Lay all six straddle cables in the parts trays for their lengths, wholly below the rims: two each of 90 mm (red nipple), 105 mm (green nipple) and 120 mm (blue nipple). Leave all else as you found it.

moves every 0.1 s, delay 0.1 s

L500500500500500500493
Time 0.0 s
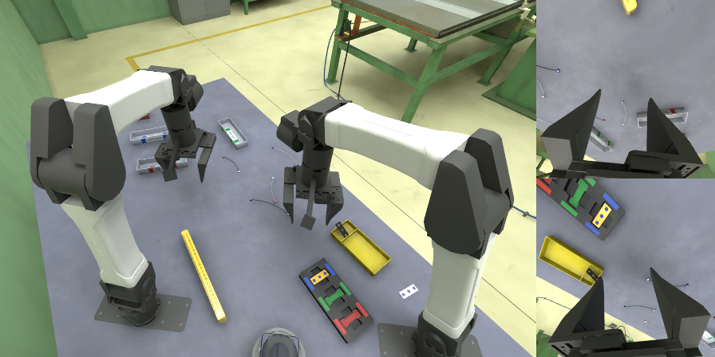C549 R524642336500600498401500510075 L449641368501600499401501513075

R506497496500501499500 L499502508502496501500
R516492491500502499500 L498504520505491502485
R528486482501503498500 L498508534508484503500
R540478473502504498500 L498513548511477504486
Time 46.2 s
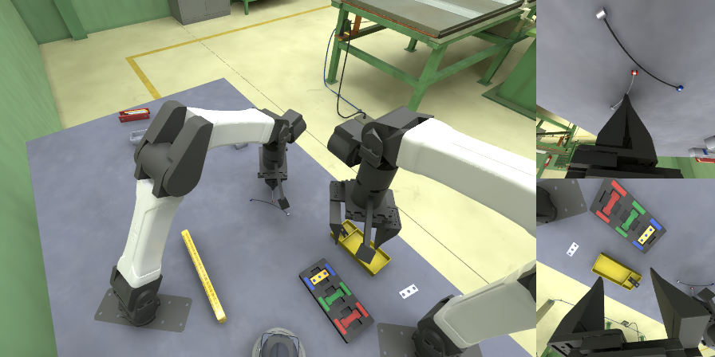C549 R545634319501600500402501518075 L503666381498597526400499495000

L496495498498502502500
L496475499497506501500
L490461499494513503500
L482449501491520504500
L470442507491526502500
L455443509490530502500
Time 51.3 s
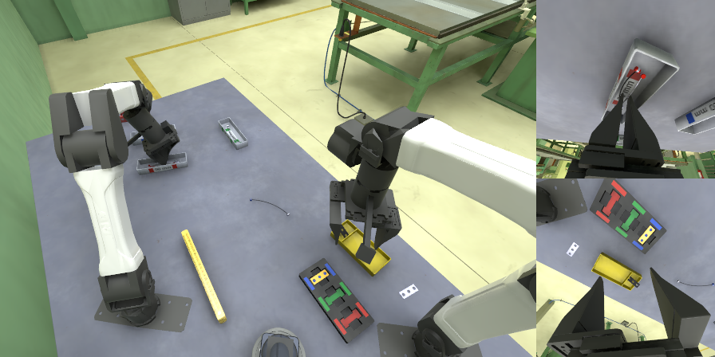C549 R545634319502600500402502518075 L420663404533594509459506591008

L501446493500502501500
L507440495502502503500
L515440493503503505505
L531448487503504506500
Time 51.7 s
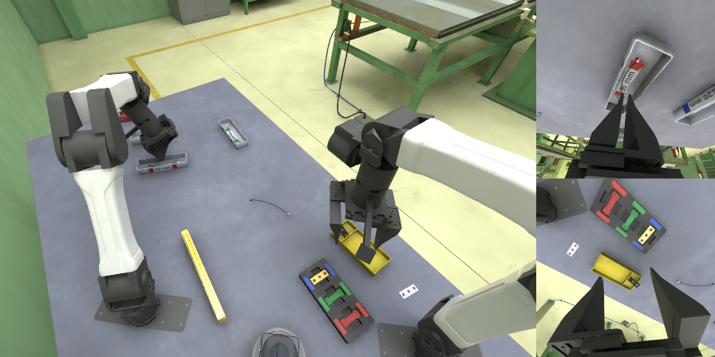C549 R545634319502600500402502518075 L420655404533594508459507591009

L548459480503507506503
L563471472501509506500
L570484463499509506505
L571494459497509506500
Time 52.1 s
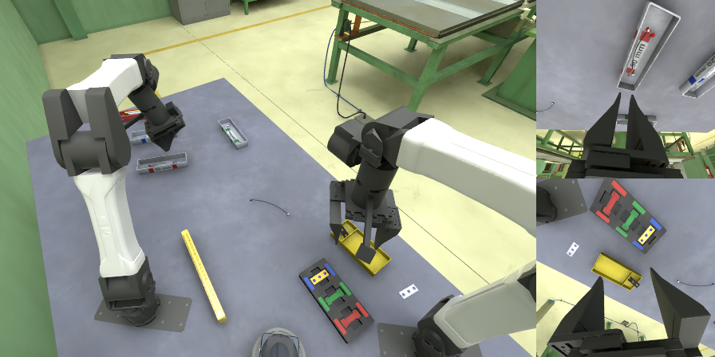C549 R545634319502600500402502518075 L433644400529595508467502594021

L570500461498508507505
L568501464500508507500
L568501466501508507504
L569501468503508506500
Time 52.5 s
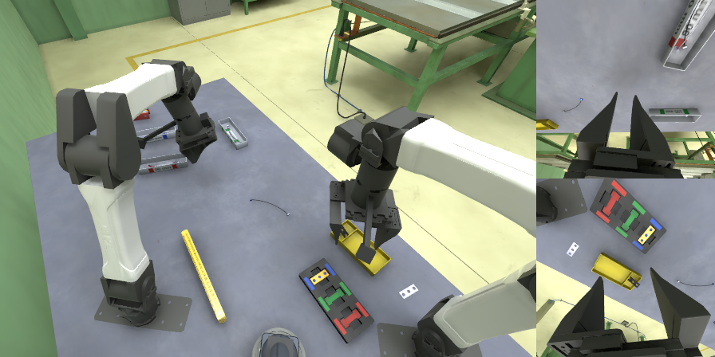C549 R545634319502600500402502518075 L454646387524597498480507598030

L569504470504508505500
L567514472504509505500
L564525474503510505500
L555534477503511505500
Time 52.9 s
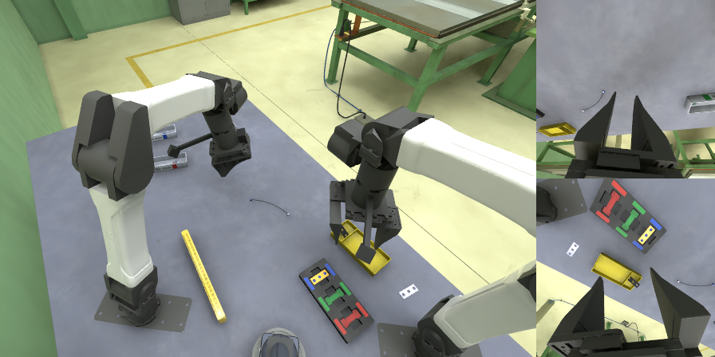C549 R545634319502600500402502518075 L475648377519598496493506600030

L543541481501510505500
L526544484499507505500
L510541487497504506500
L501530492
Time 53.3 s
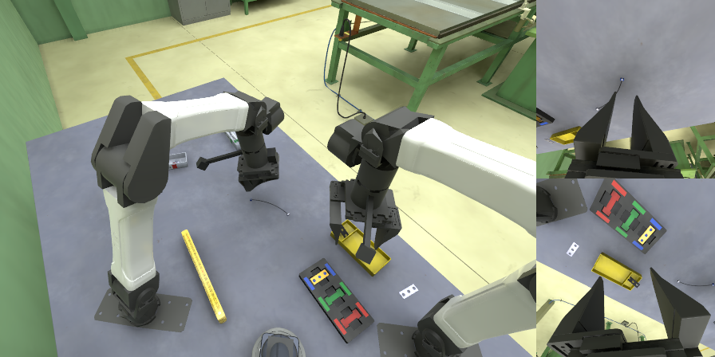C549 R545634319502600500402502518075 L488656370516599494505505600030

hold
hold
hold
L497516503500498501500
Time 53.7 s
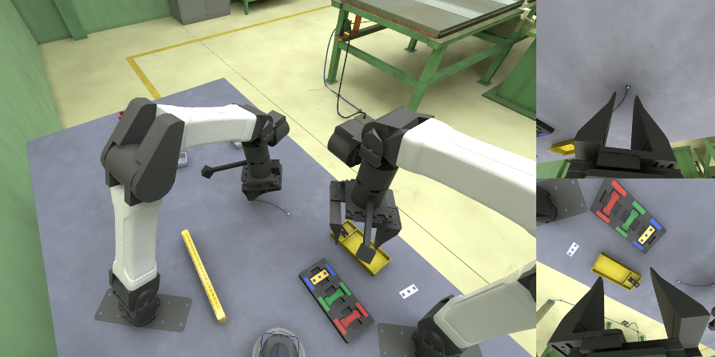C549 R545634319502600500402502518075 L488660369514599493506506600030

L496522504
L494527504
L495529503499498502500
L495527503
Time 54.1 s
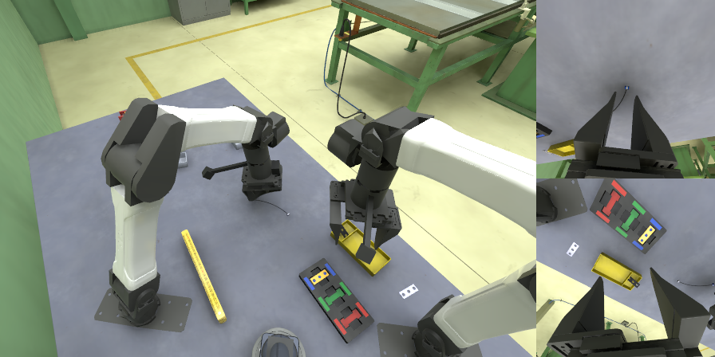C549 R545634319502600500402502518075 L488662370514599494505506600030

L495523503
L496520502
L495517501
hold
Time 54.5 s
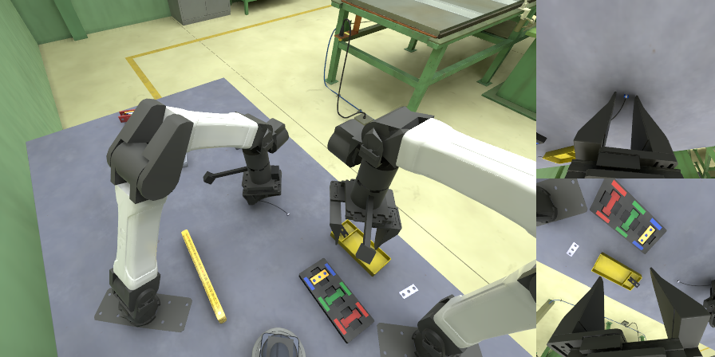C549 R545634319502600500402502518075 L488666370514599493505506600030

L495515500499498502470
hold
hold
hold
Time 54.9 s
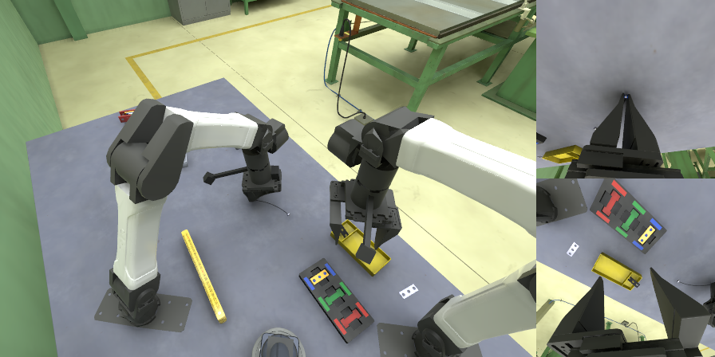C549 R545634319502600500402502518075 L488666370514599493504506600006

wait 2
L495491500500499501500
L495467500501498500500
L494442500502496499500
L492419503503495496500
L485408516509494491500
L472412528513494488500
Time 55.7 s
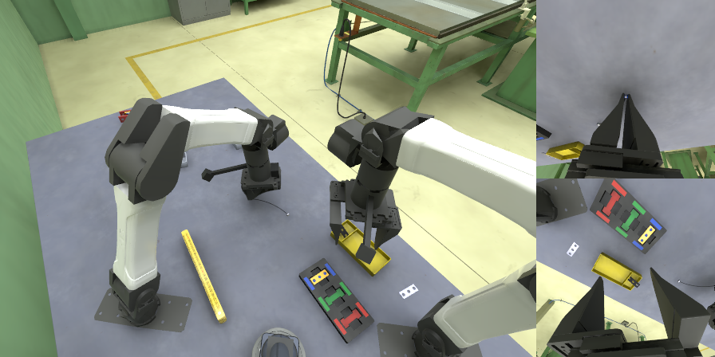C549 R545634319502600500402502518075 L488657370515599493503506600006

L453436535513492488500
L440463541512491490500
L433483544511490492500
L432495546510490493500
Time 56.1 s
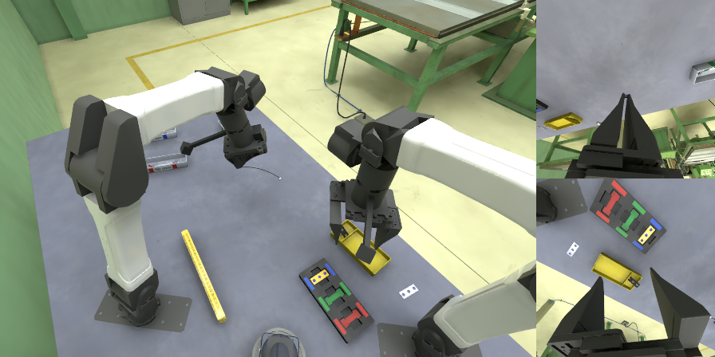C549 R545634319502600500402502518075 L476638381525596509492493599006

L434506546510490493500
L436511548510490494500
L438507552513490494500
L439502556515489494500
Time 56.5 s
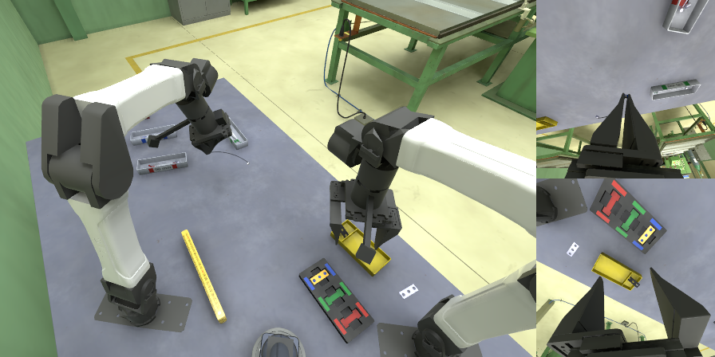C549 R545634319502600500402502518075 L455639393527594520477487596006

L438502558516489495500
L435503559516489496500
L433500561516489498500
L430498562517488499500
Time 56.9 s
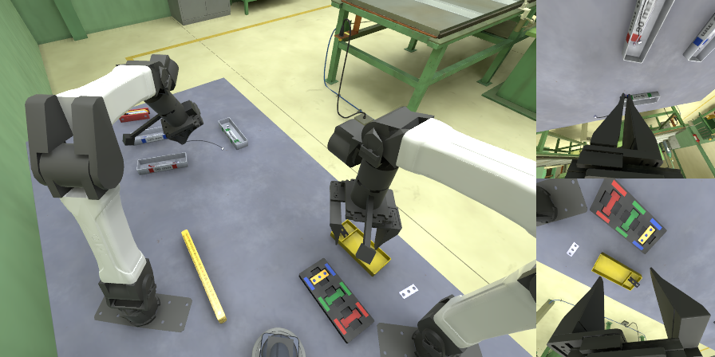C549 R545634319502600500402502518075 L436641405526591533463478590006

L428497562517488500500
L426499560516487500500
L425503557515486501500
L425505556514485502500
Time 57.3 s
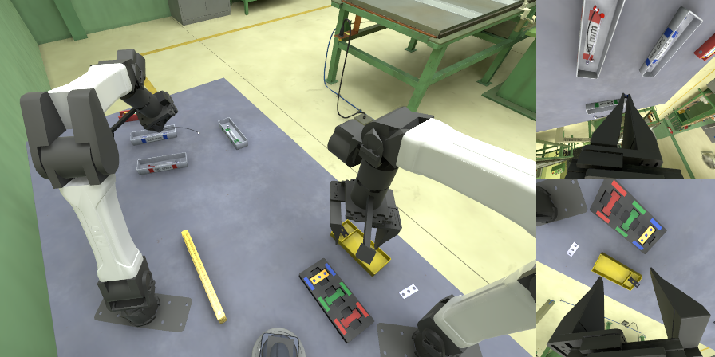C549 R545634319502600500402502518075 L415640420520586547451467581006

L428508553513486503500
L435510549511488504500
L449513538509490503500
L463516525505493502500
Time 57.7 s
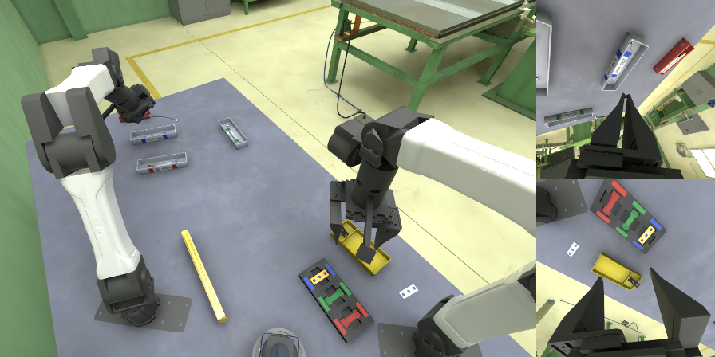C549 R545634319502600500402502518075 L396642433512581558442458570006

L478514514503495501500
hold
hold
hold
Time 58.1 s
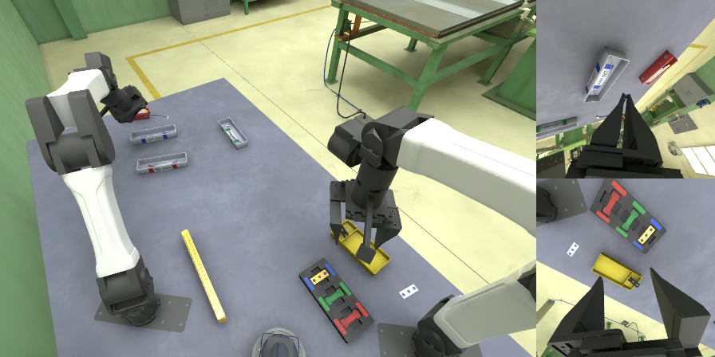C549 R545634319502600500402502518075 L390646436509580559440457568006

hold
hold
hold
L493511508500498500500
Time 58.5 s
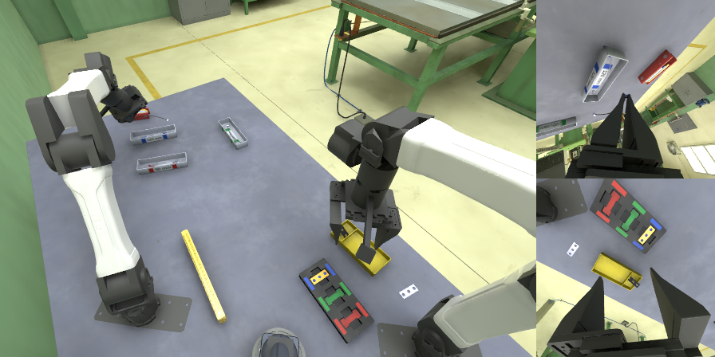C549 R545634319502600500402502518075 L390645436509580560440456567006

L492520509499498500500
L492531510497498499500
L492541509496498499500
L493544508495498499500
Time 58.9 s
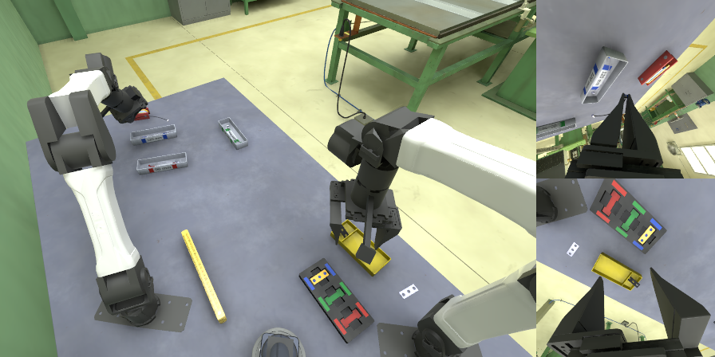C549 R545634319502600500402502518075 L390649437509581559440458568006

L493541507496498499500
L493534507497498499500
L493526508499498500500
L493518509500498500500
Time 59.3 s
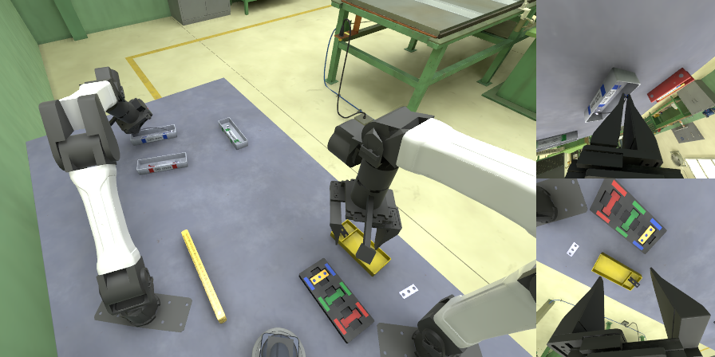C549 R545634319502600500402502518075 L389661437511584553439464570006

L493513509501498501510
L493510508501498501506
hold
hold
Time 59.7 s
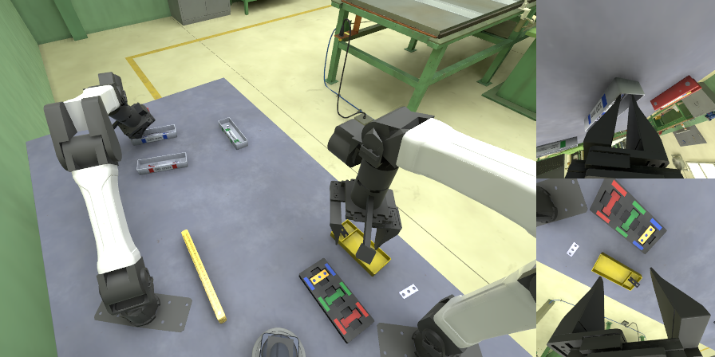C549 R545634319502600500402502518075 L389663437511585552439465571016

hold
hold
hold
hold
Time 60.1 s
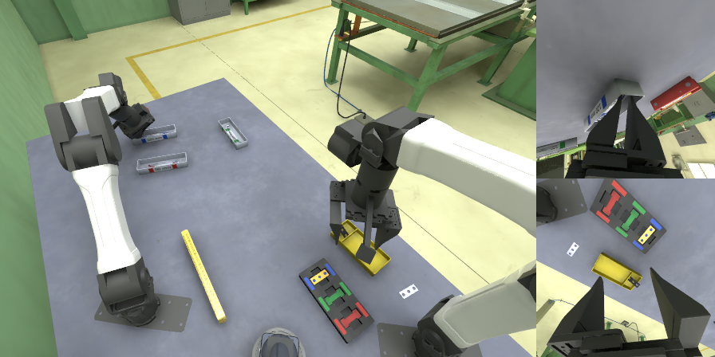C549 R545634319502600500402502518075 L389664438511585552439465571012

hold
L494483507505498502500
L494463507508498503500
L496454501
L498447494507497502500
L499438484505496502500
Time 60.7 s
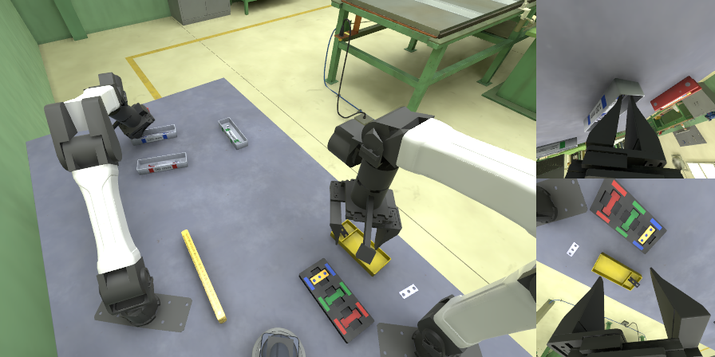C549 R545634319502600500402502518075 L389662438511584553439464570012

L501437471502495501510
L502441452497494499500
L502449434493494497522
L500458419489494496500
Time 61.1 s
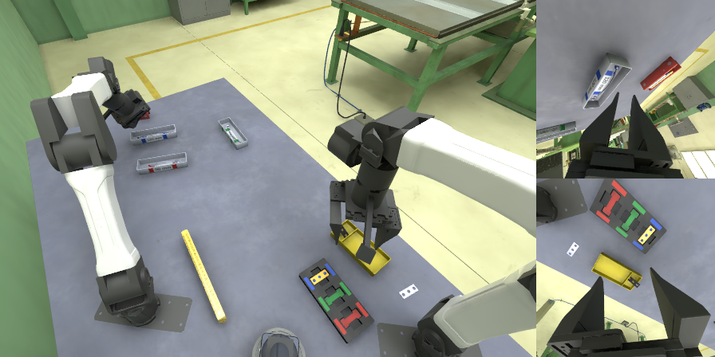C549 R545634319502600500402502518075 L390646433509581558438459567033

L497466412488494495500
L496475418488495496500
L497483430489496496500
L500491447
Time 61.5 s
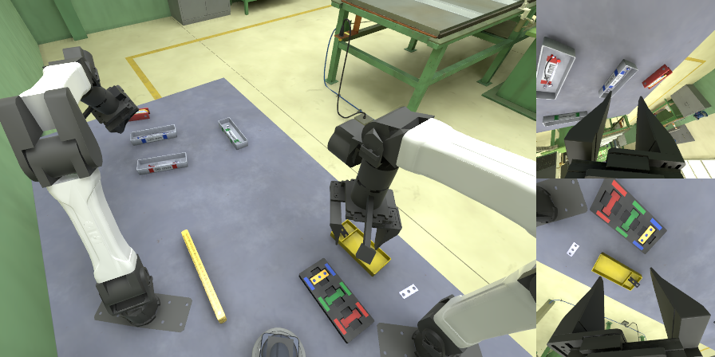C549 R545634319502600500402502518075 L388636413507585552433466566043

L502496462493500497503
L503499474
hold
L502496488499501499500
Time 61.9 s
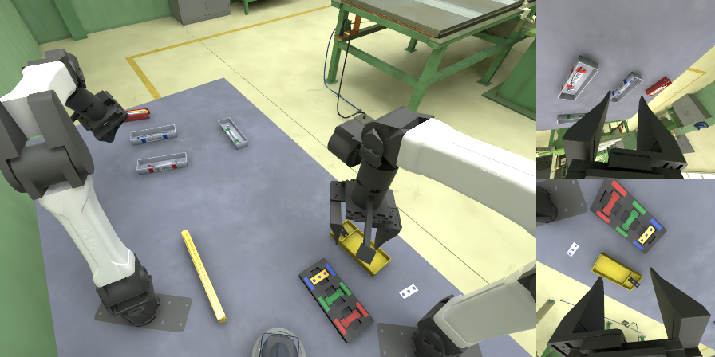C549 R545634319502600500402502518075 L388635404508588546431472567046

hold
hold
hold
hold
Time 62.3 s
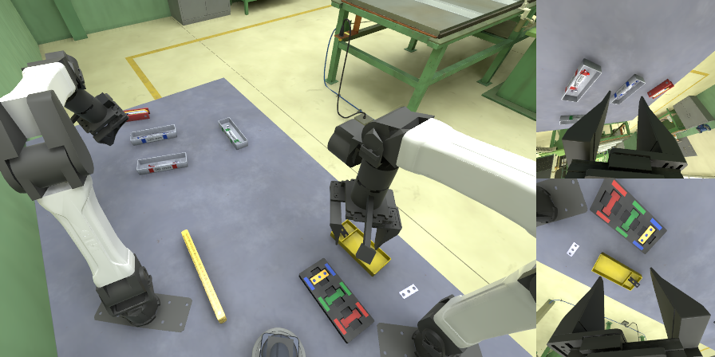C549 R545634319502600500402502518075 L388636403508589545431472567046

hold
hold
hold
hold
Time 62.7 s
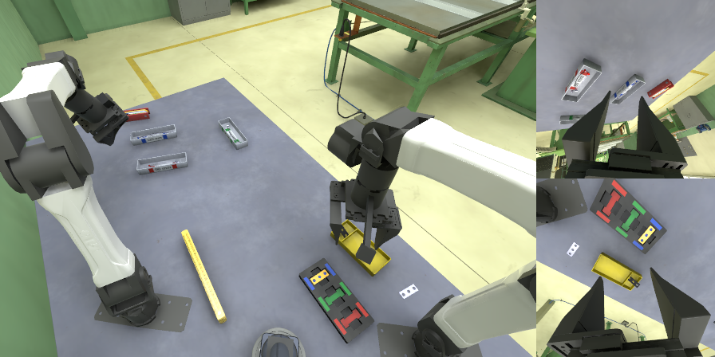C549 R545634319502600500402502518075 L388636403508589545431472567046

hold
hold
hold
hold
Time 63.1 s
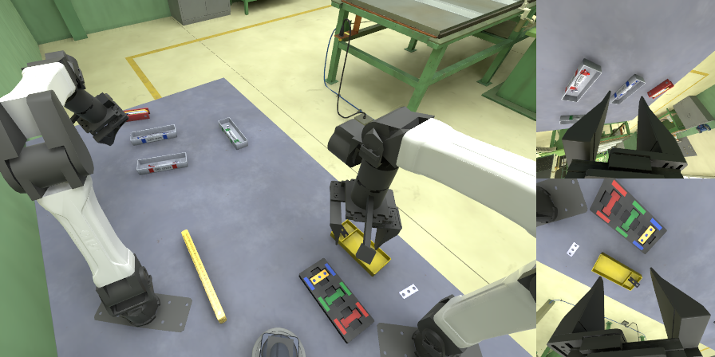C549 R545634319502600500402502518075 L388636403508589545431472567046

done
